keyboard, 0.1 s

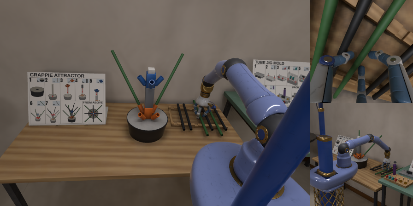R 356 675 958, 0 100 0, -100 0 -2, 38, tips 0 -27 147, 23 14 147, -23 14 147. Base. Camera 704, 5 53 84, 100 -8 0

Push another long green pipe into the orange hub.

> x10 thumb 0 11 0 index -8 -4 0 middle 7 -4 0
